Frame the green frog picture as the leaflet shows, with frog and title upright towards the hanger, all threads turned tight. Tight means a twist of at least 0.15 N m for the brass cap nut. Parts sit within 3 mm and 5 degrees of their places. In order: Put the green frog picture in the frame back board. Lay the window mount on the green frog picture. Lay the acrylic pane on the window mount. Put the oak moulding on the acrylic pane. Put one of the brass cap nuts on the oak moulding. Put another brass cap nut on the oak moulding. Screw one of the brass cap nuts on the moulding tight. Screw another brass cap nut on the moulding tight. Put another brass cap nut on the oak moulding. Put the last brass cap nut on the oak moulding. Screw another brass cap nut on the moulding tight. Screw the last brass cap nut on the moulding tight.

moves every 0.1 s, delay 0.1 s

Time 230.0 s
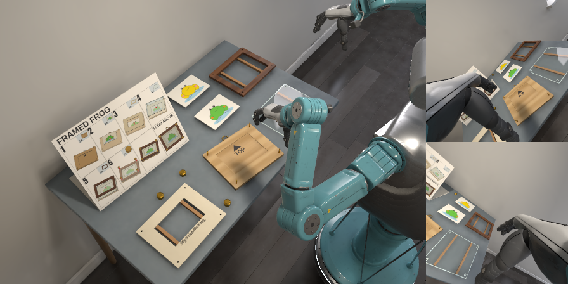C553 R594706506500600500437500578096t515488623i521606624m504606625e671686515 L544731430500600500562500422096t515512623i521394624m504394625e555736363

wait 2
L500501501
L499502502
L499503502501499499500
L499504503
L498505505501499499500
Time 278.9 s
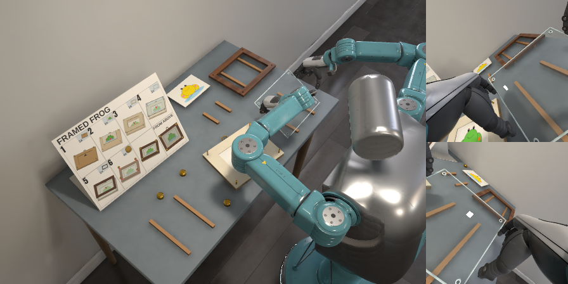C553 R595787539495600494424500565055t515499624i514595625m506544574e689743520 L555787492505600506577500437055t515501625i513406625m506456572e524741418

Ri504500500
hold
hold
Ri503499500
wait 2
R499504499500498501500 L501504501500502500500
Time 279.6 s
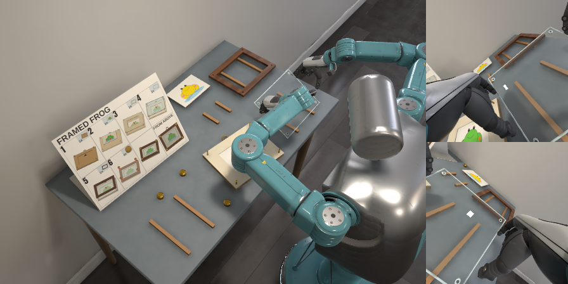C553 R595787539495600494424500565055t515499624i515595625m506544574e689743520 L555787492505600506577500437055t515501625i513406625m506456572e524741418

R499510499500497501500i504499501 L501510501500503500500
R499515499500496500500 L501515500501504499500
R499517500500495500500 L501517500501505499500
R500519499500495500500i503499501 L501519500500505500500
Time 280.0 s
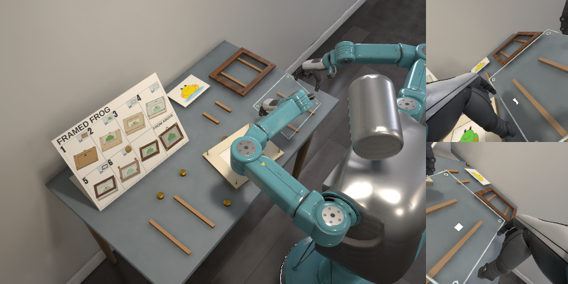C553 R595792540496600494421500562055t515499624i516594626m506544574e689744520 L555792492506600506575500434055t515501625i512406625m506456572e523745417

R500519499500496501500 L501519500500505500500
R500517499500496501500 L501517500501504500500t500499500
R499514499500496500500 L501514500501504500500
R499511499i502500500 L501510501e499502498
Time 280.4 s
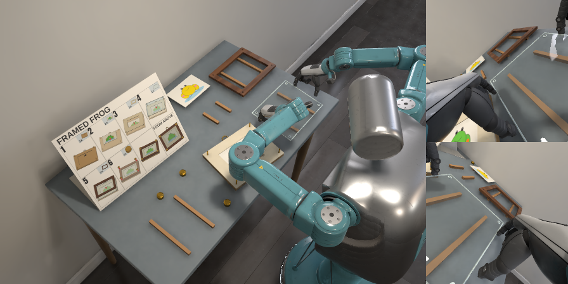C553 R595800540496600494419500558055t515499624i516593626m506544574e689745520 L554800492505600506572500431054t516500625i512406625m506456572e522749416

R499507499i502501500 L501507501i502500500m500500502
R499505498i502501499 L502505501
R499505498t500499500i502503499 L502505500500500499500t500502500i504498500
R500503500500503501500 L501503500500497500500
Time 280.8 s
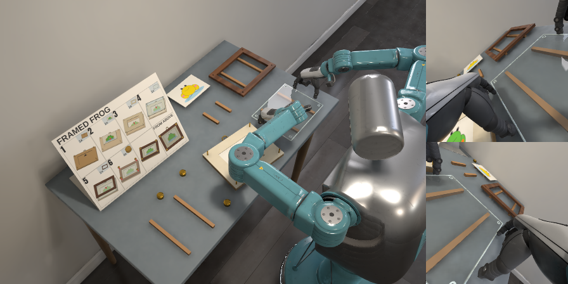C553 R595803540496600494418500558055t515499624i516594625m506544574e689745520 L554803491506600505572500431054t516501625i513406625m506456574e522750415

R501501501500506501500t500499500i502503500 L500501499501495500500i505497501
R501501501500505500500 L499501498501495500500t500501500
R500502501500503500500i500502500 L499501498500497500500
Li500501500
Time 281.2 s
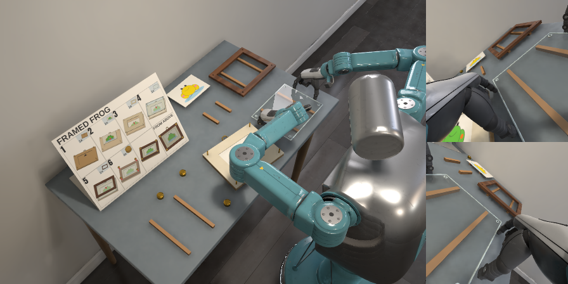C553 R596804541495600494423500564058t515498624i517597625m506544574e689745520 L554803491505600506576500436058t515503625i517403626m506456574e523751416

Ri498500500 L500501500i498501500
R501500500i498498500
hold
hold
hold
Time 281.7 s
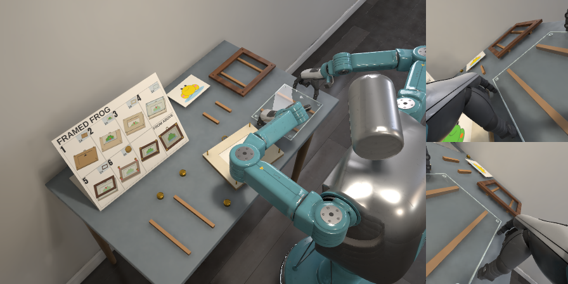C553 R596804541495600494423500564057t515498624i515596625m506544574e689745520 L554804491505600506576500436058t515503625i515404626m506456574e523751416

hold
R499500500 L500500501
R498500499500501501500 L500500501501499501500
R498500499 L501500502
R498500498 L502501502e502506502
R498500497 L502501502e502509501
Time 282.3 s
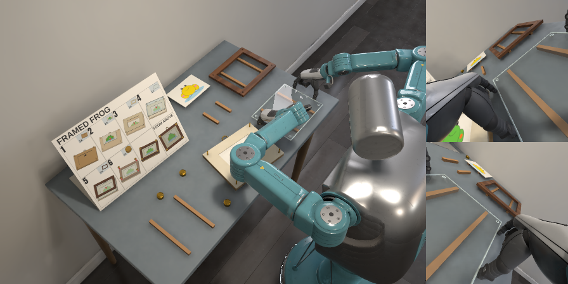C553 R595804540494600494424499564057t514498624i515596625m506544574e689746520 L554804492504600507577501436058t514503625i515404626m506456574e523752417

R497500497 L502500502e503508501
L502499503m500500499
R498500497 L502500503
Rt503500500 L502500502
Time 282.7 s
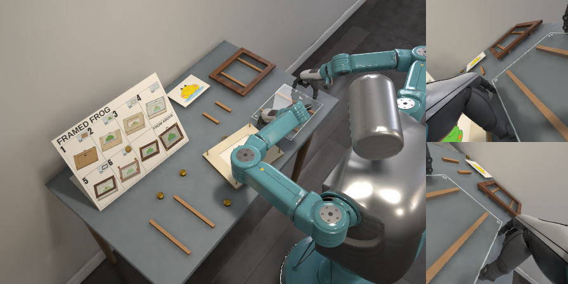C553 R595804540494600495424499565057t513498624i514596625m506544574e688746520 L555804492504600507577501436058t512503624i514404626m506456574e524754417

Rt504499500i502500501 Li501499500m500500499
hold
Rt505499500i503500501
hold
R498498498t506499500 L501497501
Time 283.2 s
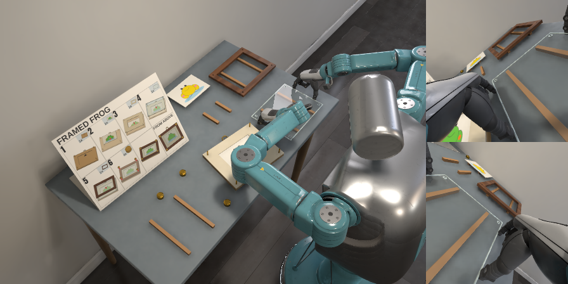C553 R595804540494600495424499565057t513498624i514596626m506544574e688746520 L555804492504600507577501436058t512503624i514403626m506456573e524754417

R498495498 L501494501
R498490497i503500500 L502490501
R498485497t506500500 L502486501
R498475498 L502475502
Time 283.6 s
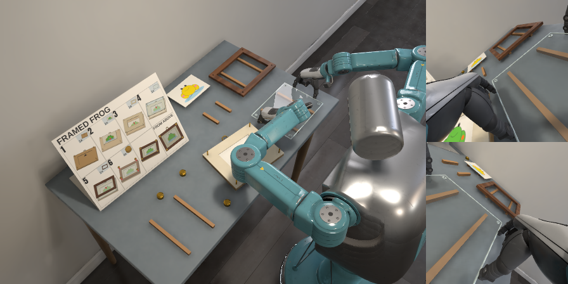C553 R595800540494600495424499565057t514498624i515596626m506544574e689745520 L555800492504600507577501436058t511503624i514403626m506456573e524752417

R498467498 L502467502
R498468497i502500500 L502467501e500475502
R498475497 L502474501e500472502
R498486497t506500501 L502485501e500482501
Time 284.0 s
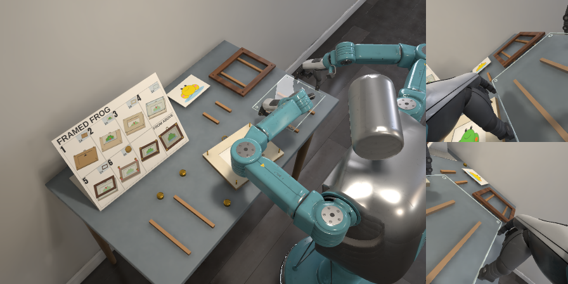C553 R595787540494600495424499565057t515498624i515596626m506544574e689743520 L554788492504600507577501436058t511502624i514403626m506456573e523743417

R498495498
R498498498i502500500 L502498502
Ri502500499
R497499496 L501499500
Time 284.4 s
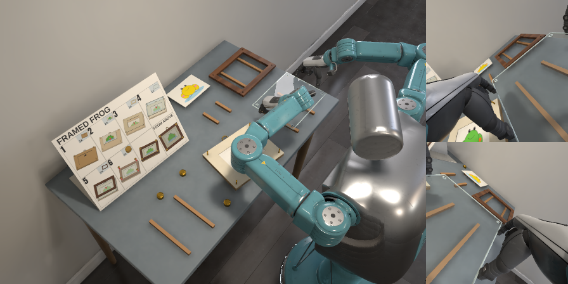C553 R595786540494600495424499565057t515498625i516595625m506544574e689743520 L554787492504600507577501436058t511502624i514403626m506456573e523741418

R489499487500501501500i501500500 L492499492500502500500
R481499475500502501500e483499509 L482499482500503499500
R473499464499503500500 L472499472501503499500
R467499457499503500500t506500500i501501500 L466499466501504500500
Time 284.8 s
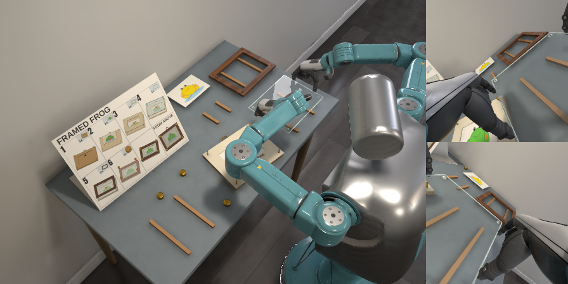C553 R588786531494600495426499567057t515497625i515595625m506544574e682743523 L547786485504600507575501434058t511502624i514403626m506456573e515742409

R465500453500504500500 L463500463500505500500e469499452
R465500452500504501500 L463500463500505499500e473498449
R465499453500504501500 L463499463500504499500e477500447
R465499453500504500500i501501501 L463499463500504499500e482501446
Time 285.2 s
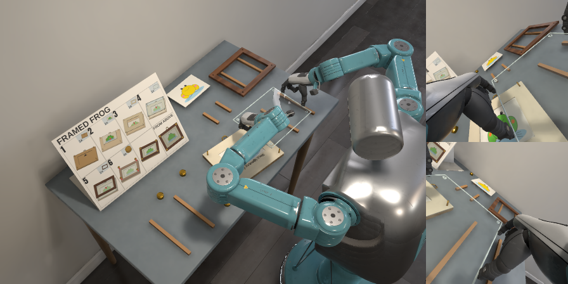C553 R572786510494600495430499572057t515497625i515596625m506544574e660745529 L528786466505600507571501429058t511502624i513403626m506456573e503742387

R465499453499504500500 L463499463500505500500e487501445
R465499453499504501500 L464499463500505500500e491501443
R466499453500504501500t504501500 L464499463500504499500e496501444
R467501455500504501500t501501500m500500499 L465501464500504499500e500502447
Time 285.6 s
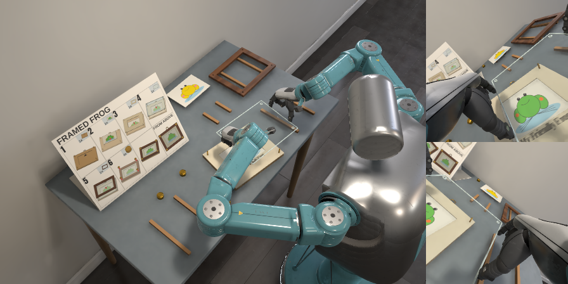C553 R558786491493600496435499576057t515498624i515596626m506544574e632746527 L511786450505600506566501425058t511502624i513403626m506456573e499743363

R472508463500503501500i501500500 L472508471500504500500e503504458
R480515473500502500500t501500500 L481516480500503500500
R489518485i501500500m500500499 L491518490
R495517494 L498517497
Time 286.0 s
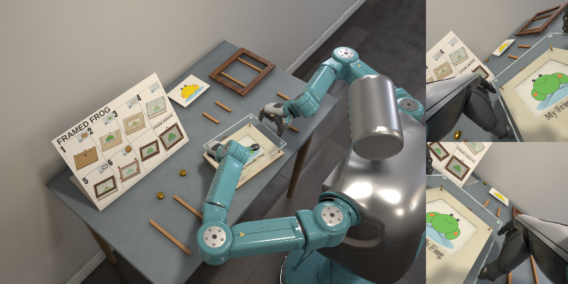C553 R551792482494600496437499578057t513498624i514596626m506544573e616749521 L503792443505600506564501423058t511502624i514403626m506456573e500745349

R498509498 L502509501
hold
R499500498 L502500501
hold
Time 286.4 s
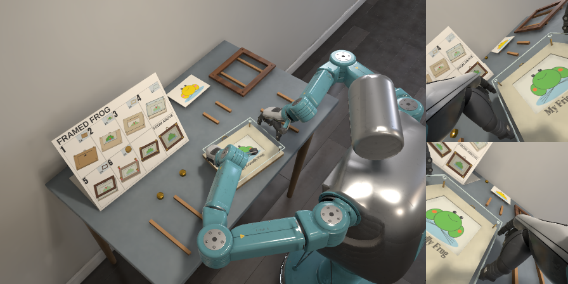C553 R551794481494600496437499578057t512498624i514596626m506544572e616750521 L503794443505600506564501423058t512502624i514403626m506456573e500747349

hold
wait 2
R498501499499500501500 L502501501
R498503498 L502503502500501500500
R499503498
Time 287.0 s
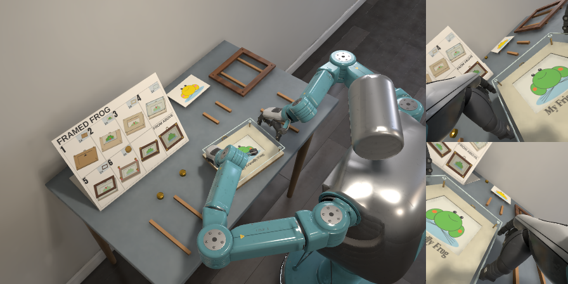C553 R551795481493600496438499578057t512498624i514596626m506544572e616751521 L503795443505600505564501423058t512502624i514403626m506456573e500747349

hold
L502500501
hold
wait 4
R498500498500500500500 L502501501501501499500
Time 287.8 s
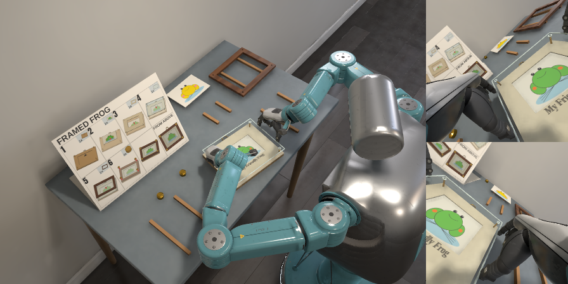C553 R551796481493600496438499578057t512498624i514596626m506544572e616751521 L503796443505600505563501423058t512502624i514403626m506456573e500747349

R498501498 L502502501
R499503498 L502503501
R499504499 L502504502
R499504499 L502504502
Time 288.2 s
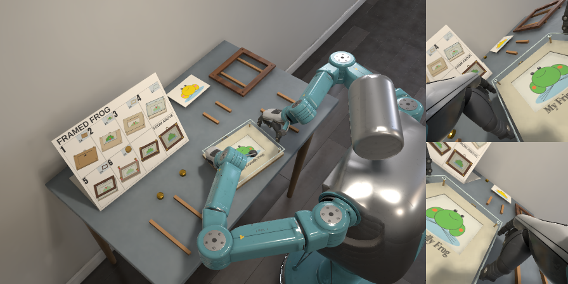C553 R551797481493600496438499578057t512498624i514596626m506544572e616752521 L503797443506600506563501422058t512502624i514403626m506456573e500748349

R498503499 L502504501
R498503498 L502503501
R499503498e498498500 L502503501
R499502499
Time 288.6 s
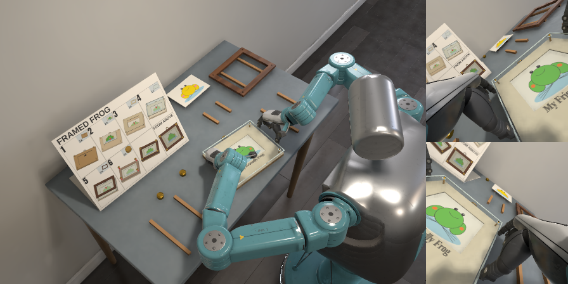C553 R551798481493600496438499578057t512498624i514596626m506544572e616752521 L503799443506600506563501422058t512502624i514403626m506456573e500749348

R498501499 L502501501
hold
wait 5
R498500499 L502500502
L501500502
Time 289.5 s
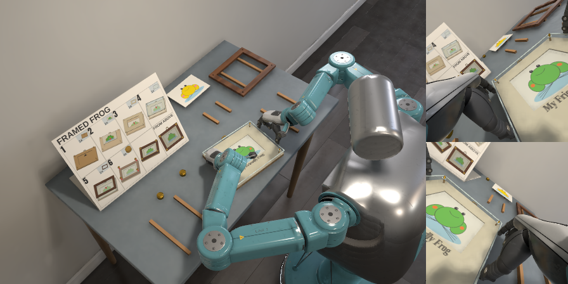C553 R551799481493600496438499578057t512498624i514596626m506544572e616752521 L503799443506600506563501422058t512502624i514403626m506456573e500749349

R498501499 L501500502
L501500501
R498501498 L501500500
R498500497 L502500500
R499500497 L503500500
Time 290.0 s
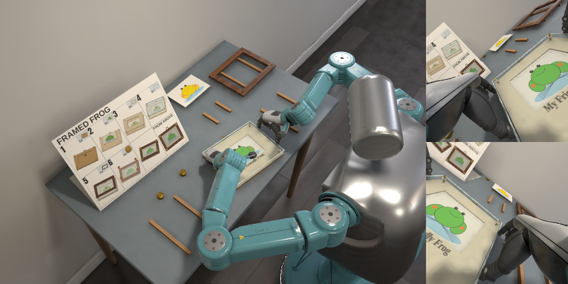C553 R551799481493600496438499578057t512498624i514596626m506544572e616752521 L503799443506600506563501422058t512503624i514403626m506456573e500749348

R500501497
R500500498 L503500501
R500500499 L503500502
R499500500 L503501503
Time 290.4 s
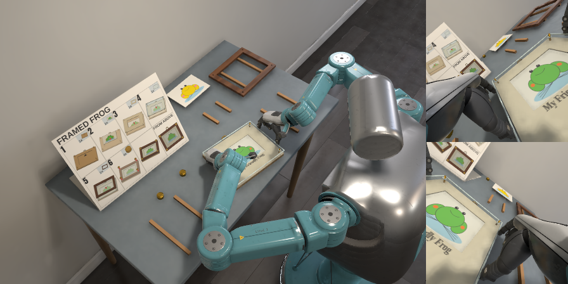C553 R551799481493600496438499578057t512499624i514597625m506544572e616752521 L503799442506600506563501422058t512502624i514403626m506456573e500749348

L502500503
R498500500
R497500499 L501500502
L501500501
